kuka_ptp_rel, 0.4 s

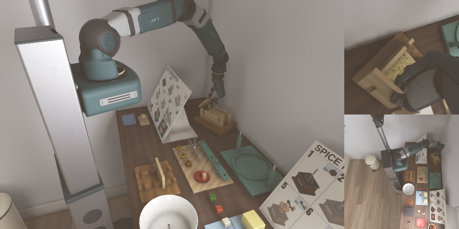R joints -11 73 65 48 90, 637 144 925, -18 58 -80, 8 -80 -60, 5, tips 15 36 124, 24 56 125, 7 57 125. Torso joints 848. Base. Camera -108 -676 1456, 45 74 -50, 85 -53 -2

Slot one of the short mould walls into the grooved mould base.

PTP_REL {A1 0.02, A2 0.57, A3 -0.42, A4 -0.15, A5 0.55}
GRIP(0.0)
